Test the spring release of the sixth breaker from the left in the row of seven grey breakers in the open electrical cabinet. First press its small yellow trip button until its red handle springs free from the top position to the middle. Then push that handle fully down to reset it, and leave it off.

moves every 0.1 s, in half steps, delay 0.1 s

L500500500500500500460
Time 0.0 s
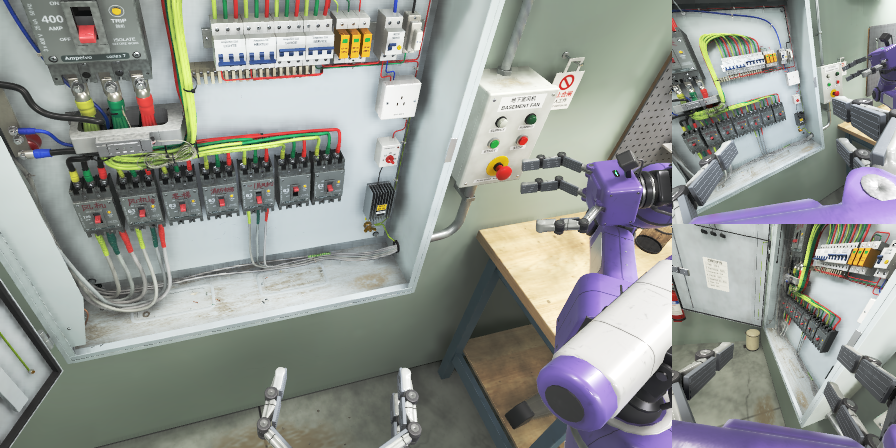C544 R596626405405529511512502599128e677673447 L510625316509507599600500491128e521699228

L498508516500498500460
L495520541498496499460
L491530568497494500500
L490538584497492500460
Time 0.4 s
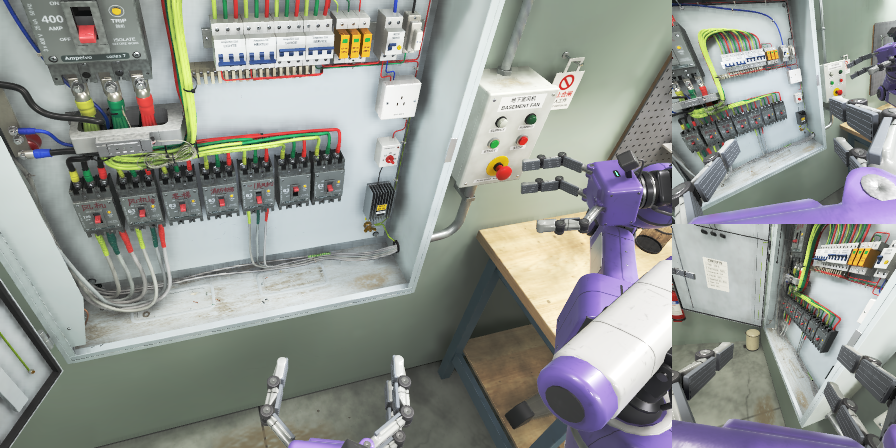C544 R596626404405529511512502599128e677673447 L510628322507508599600499493117e521700228

L489544592497492500460
L489546592497492500460
L490546590497490500460e484500525
L490546590498490499500
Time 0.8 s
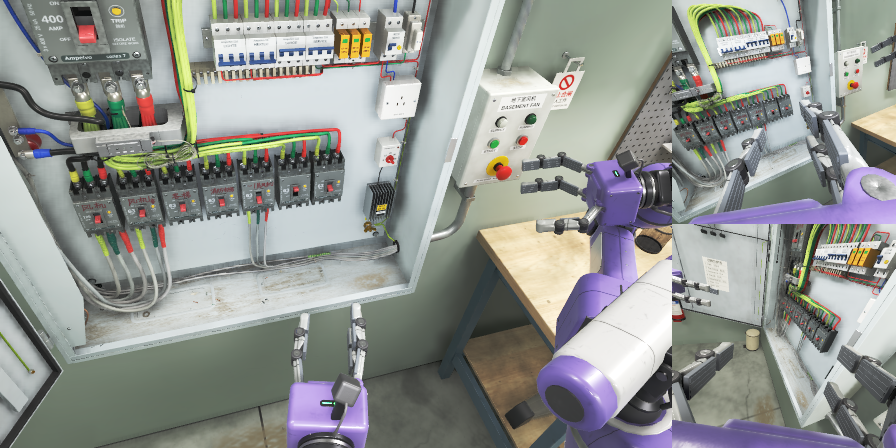C544 R596626404405529511512502599128e677673447 L507638342501511599600499499046e518699231

L491548593498490499500
L491548593497490500500
L489546592497492500500
L489546592496492499500
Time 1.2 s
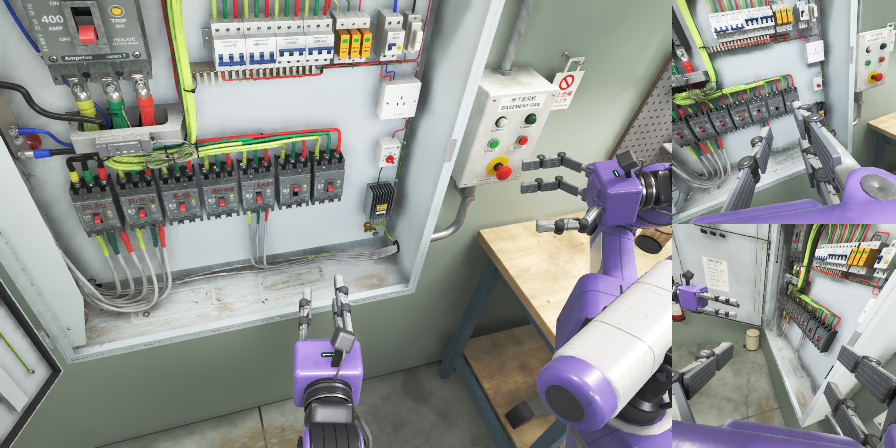C544 R596626405405529511512502599128e677673447 L505648363494512599600499506035e514699239

L489548592496490499500
L491546593497490500500
L491546593497490500500
L488546593497490500500
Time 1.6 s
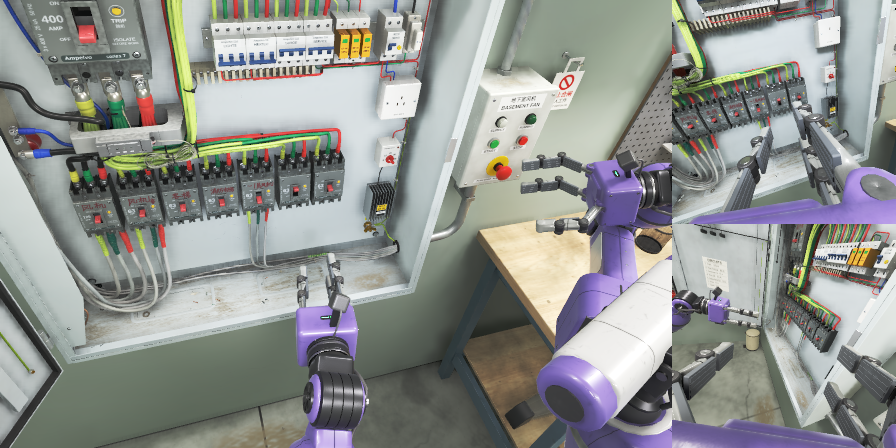C544 R596626405405529511512502599128e677673447 L503659383488515598599499512035e509702255

L488544593497490500500
L487544595496492499500
L487542595497492498500
L487540595497490500500
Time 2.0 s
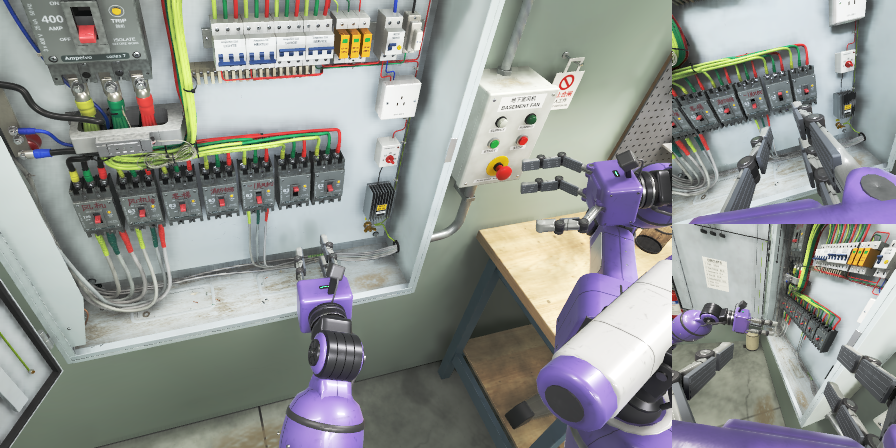C544 R596626405405529511512502599128e677673447 L500668404482518597598499519035e508707274

L486538596497490500500
L483536597496490499500
L483530590496490499500
L486524576497492500500
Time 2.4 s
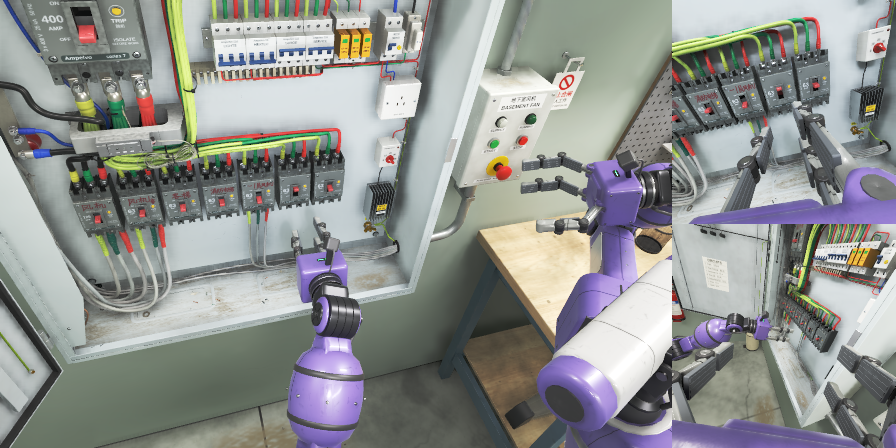C544 R596626405405529511512502599128e677673447 L497676425475520595597500525035e511710294

L489516554500494500500
L493508530500496500500
L496504512
hold
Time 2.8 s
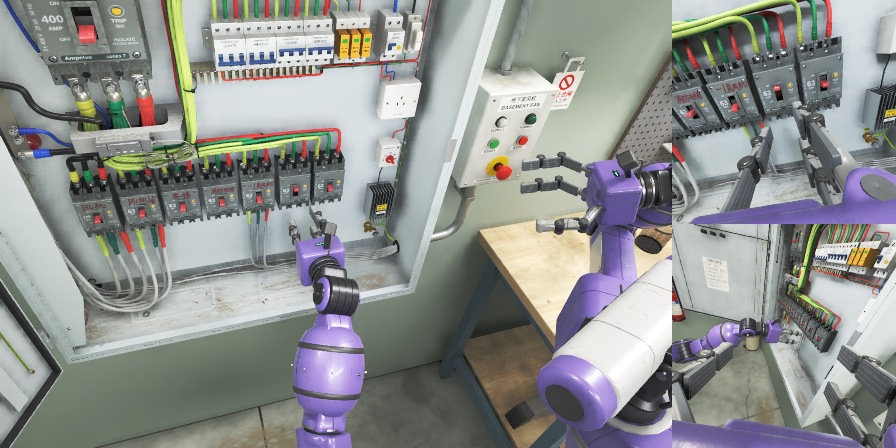C544 R596626405405529511512502599128e677673447 L495679435472521594596500529035e514710305

L499500502
hold
hold
L499498504
L494494521
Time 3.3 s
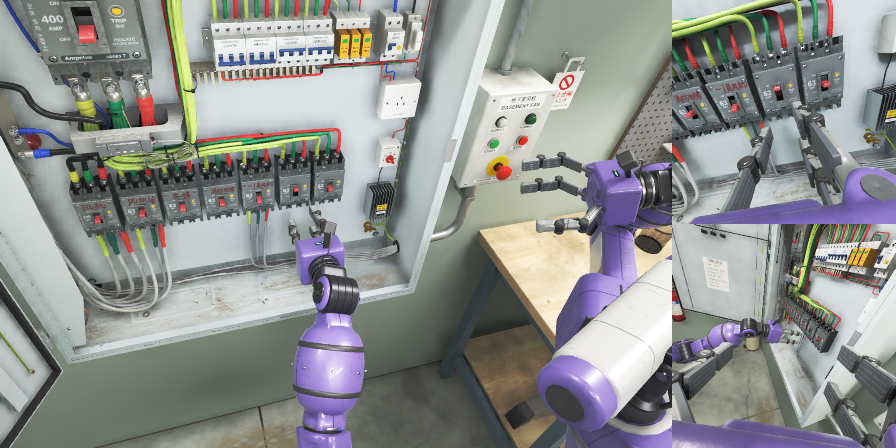C544 R596626405405529511512502599128e677673447 L495679436472521594596500529035e514710306

L490490540
L489492549
L488494546
L489496534
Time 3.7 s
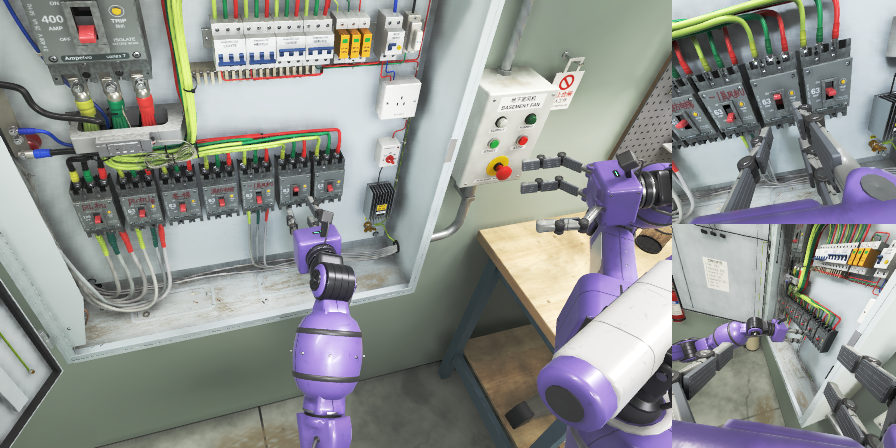C544 R596626405405529511512502599128e677673447 L493678443472521594596500529035e514707312

L493498527
L494502518
L495500514
L497500510
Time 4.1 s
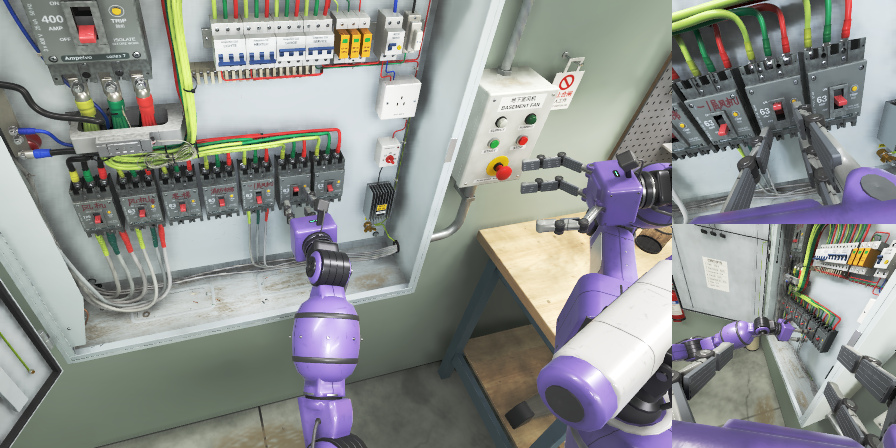C544 R596626405405529511512502599128e677673447 L491677450472521594596500529035e515704318

L500500507
L498500506
hold
hold
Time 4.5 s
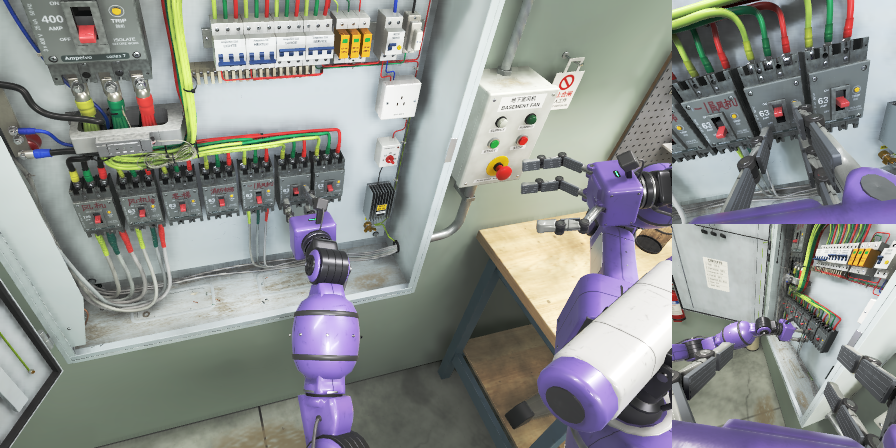C544 R596626404405529511512502599128e677673447 L491677451472521594596500529035e515703318

L498500509
hold
L497500510
L497500510498498499500
hold
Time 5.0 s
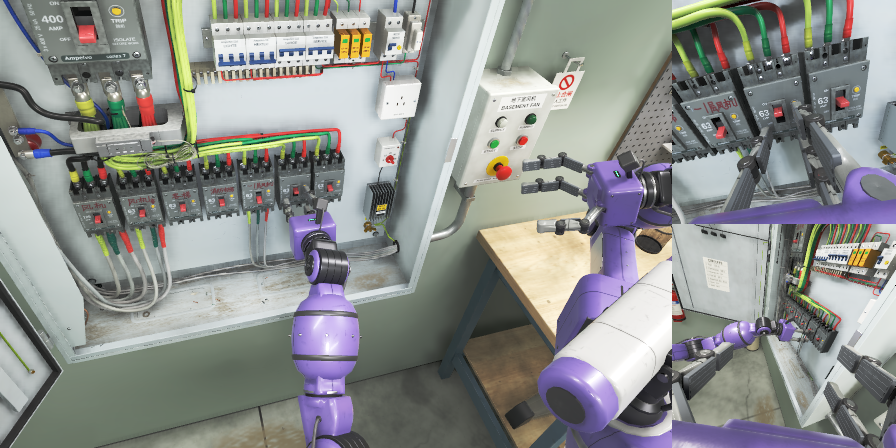C544 R596626404405529511512502599128e677673447 L491677451472520594596500528035e516703318

hold
L500496500
L501492488
L502478487
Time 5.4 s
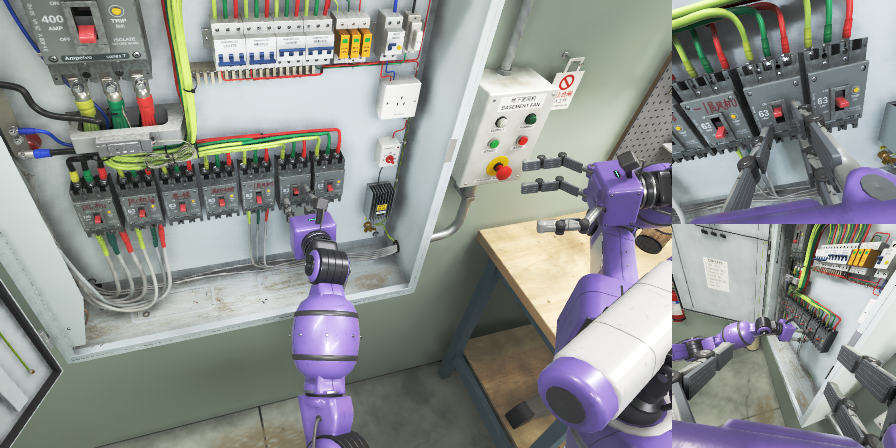C544 R596626404405529511512502599128e677673447 L491677451472521594596500528035e515703318

L497468490
L488468493
L478478493
L475492494
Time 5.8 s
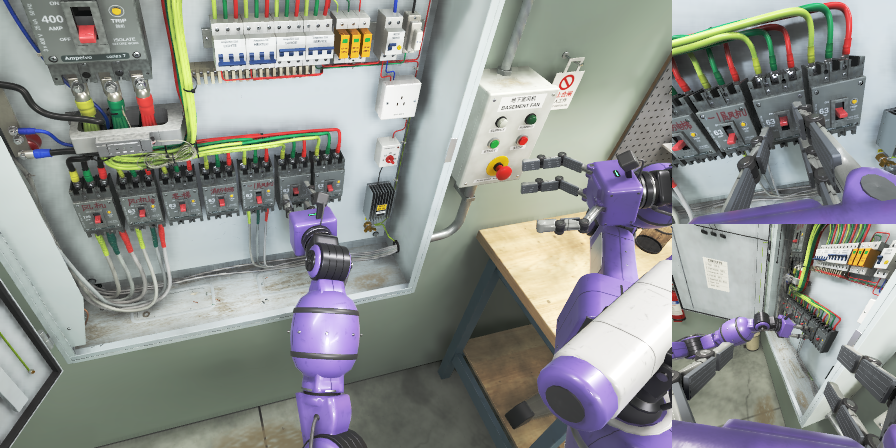C544 R596626404405529511512502599128e677673447 L490671448472521594596500529035e514700318

L476500495
L487510498
L496518499
L498528499
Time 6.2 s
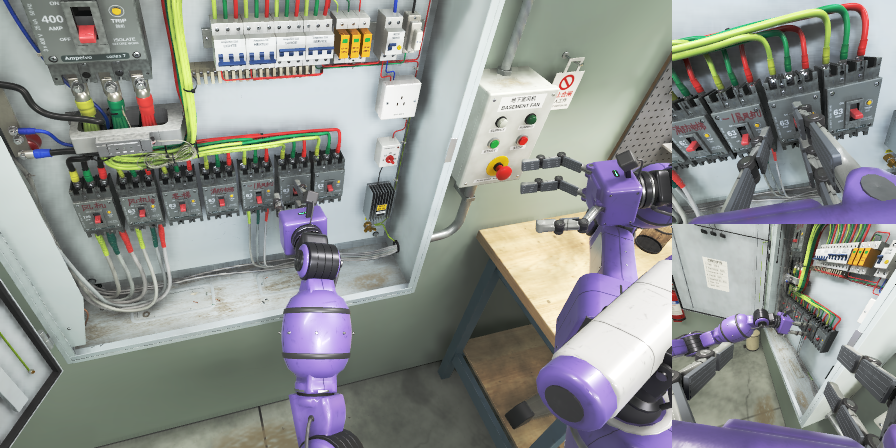C544 R596626404405529511512502599128e677673447 L486671447472521594596500529035e513699317

L498528499
L497536500
L496546502e502516491
L493556502e502516491
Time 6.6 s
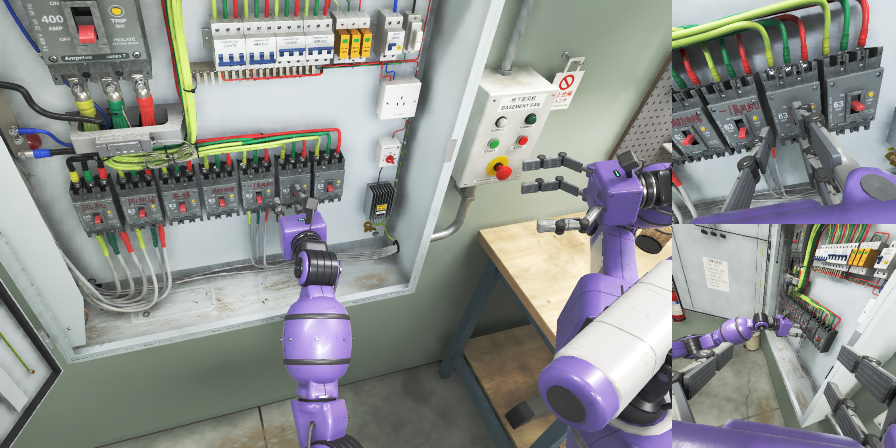C544 R596626404405529511512502599128e677673447 L486674447472519594596500529035e514702316

L492566504e504518491
L489574504
L489578504
L489580504
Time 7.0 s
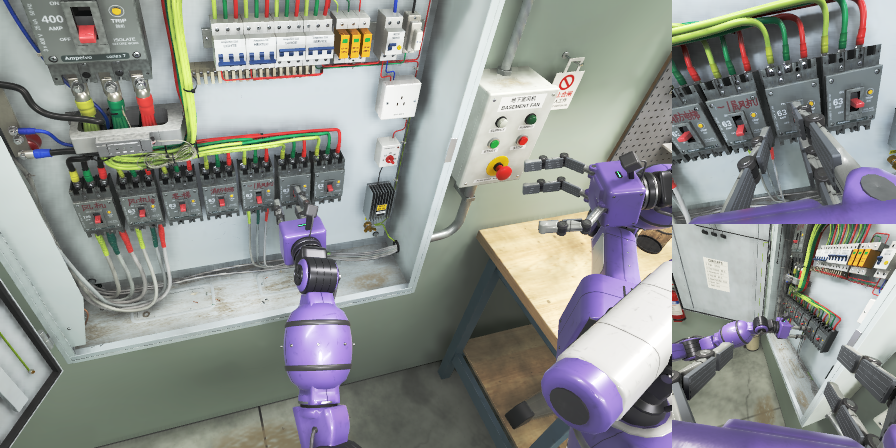C544 R596626404405529511512502599128e677673447 L486676448472514595596499529035e514705315

L489582504
hold
L488574503
hold
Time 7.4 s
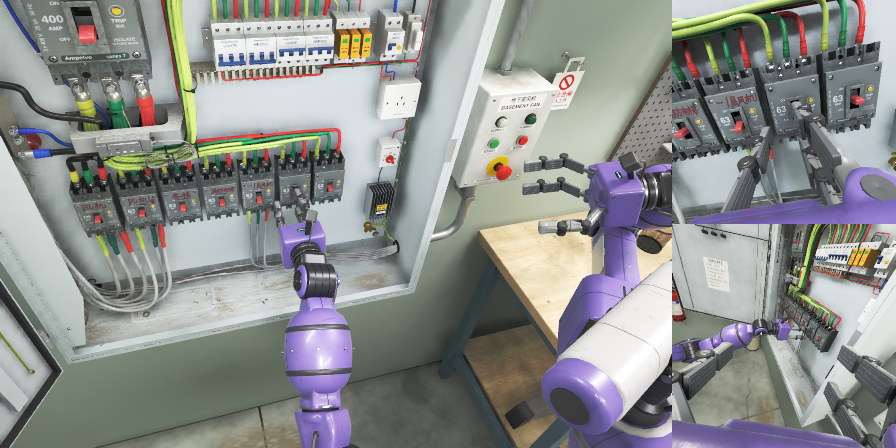C544 R596626404405529511512502599128e677674447 L486677448472511595596497528035e515707314

L489574504
L489570504
L492552504
L496530502
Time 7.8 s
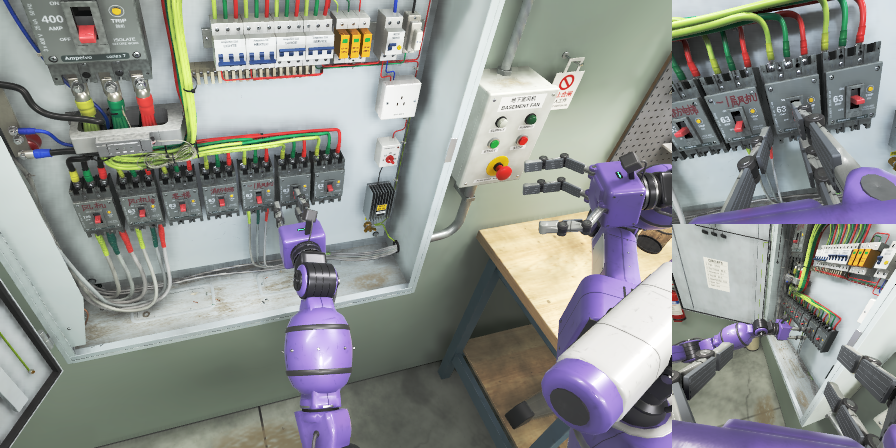C544 R597626404405529511512502599128e677674447 L486677448472511595596497528035e515707314

L498508499
L500488493484500501540
L506482475489500502540
L515478454496500502540
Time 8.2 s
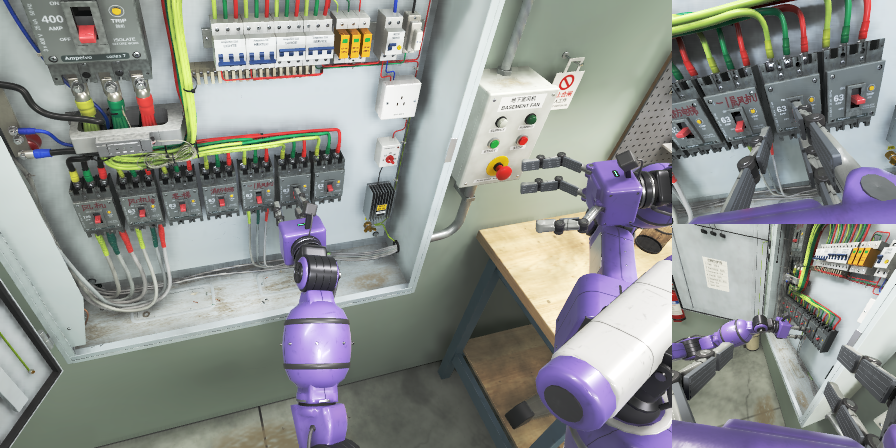C544 R596626405405529511512502599128e676673447 L485677447472519594596498529035e513703315

L520488433497500500540
L524494418498500499540
L527498410500500500540
L528498409500500500540
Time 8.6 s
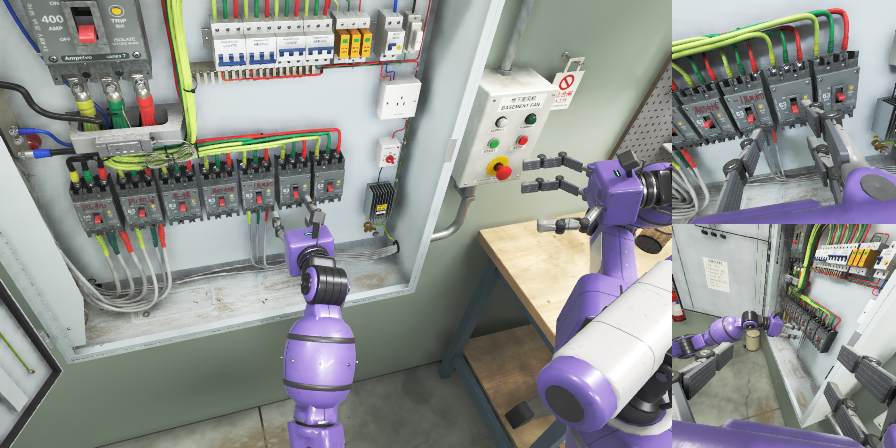C544 R596626404405529511512502599128e677673447 L490673433471521593596500530069e511706305

L526498417500502500540
L520498433500502500540e494506441
L515500454498500499533
L509500472
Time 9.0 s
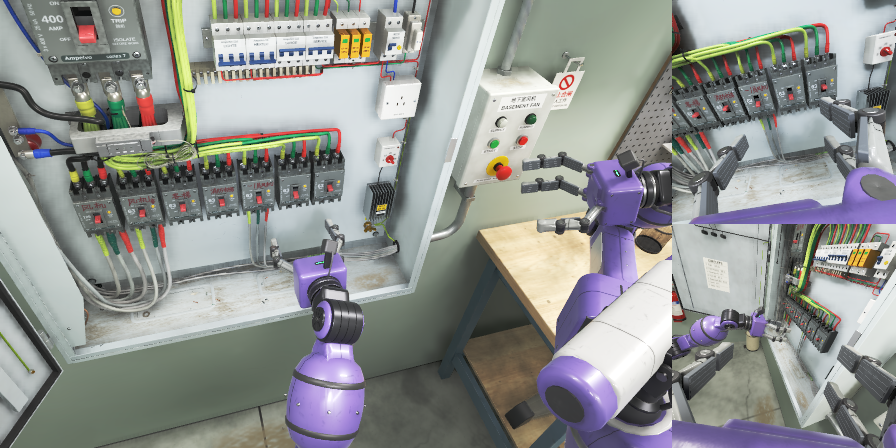C544 R596626404405529511512502599128e677673447 L495672415471521594596500529114e509710290

L504502488
L501502496
hold
hold
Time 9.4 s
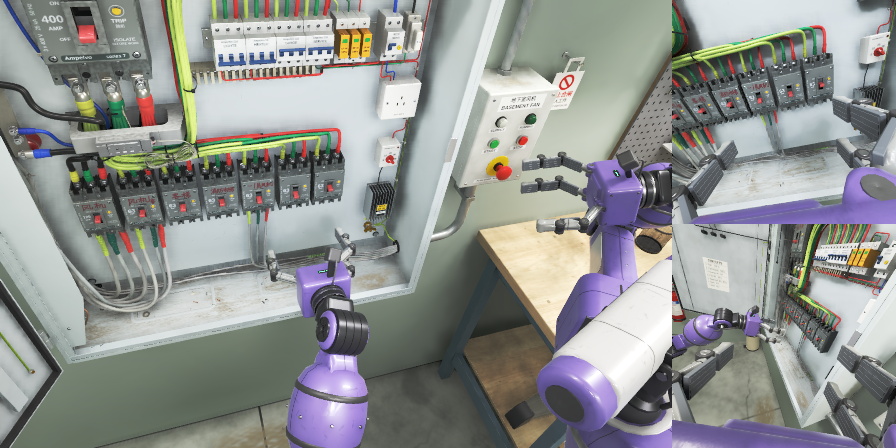C544 R596626405405529511512502599128e677673447 L497671411471521593596500529128e509710286

hold
hold
L499502502
L499504502
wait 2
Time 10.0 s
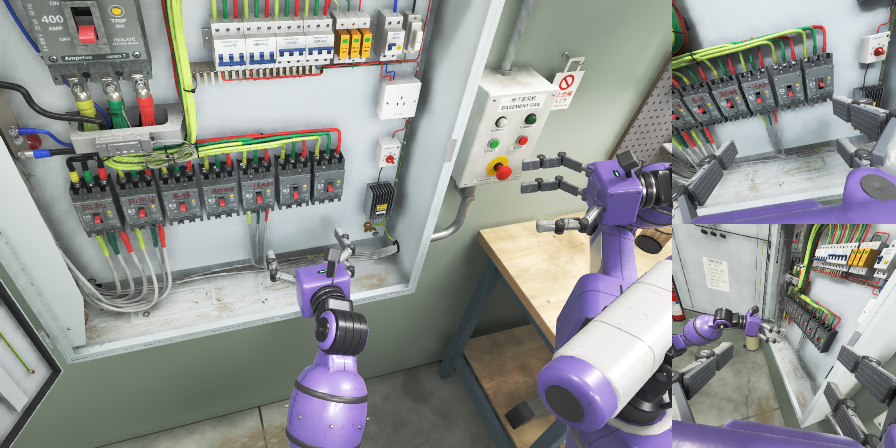C544 R596626405405529511512502599128e677673447 L496672411471521593596500529128e509710286

hold
hold
hold
hold
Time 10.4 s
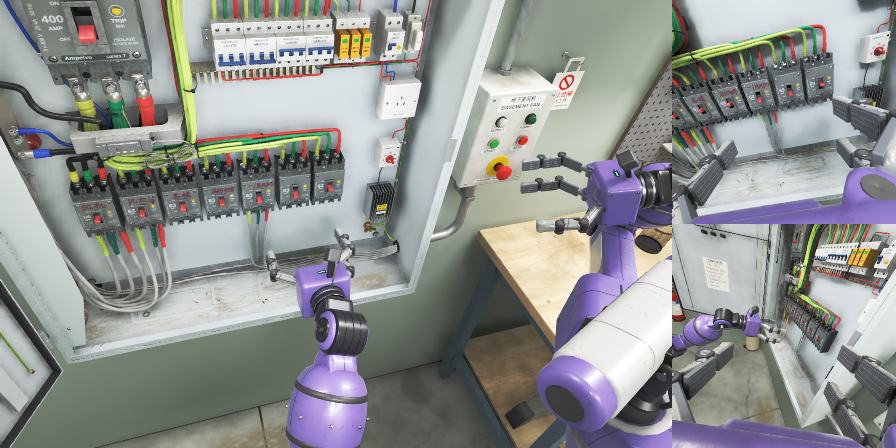C544 R596626405405529511512502599128e677673447 L496672411471521593596500529128e509710286

hold
hold
hold
hold
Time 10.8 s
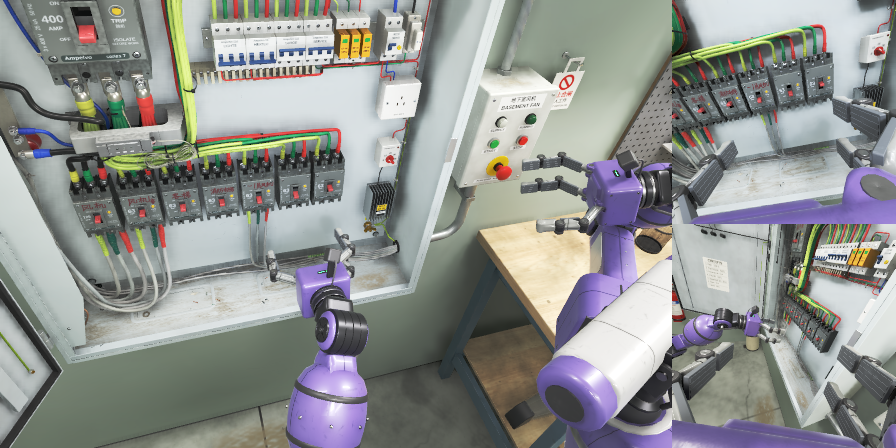C544 R596626405405529511512502599128e677673447 L496672411471521593596500529128e509710286

done
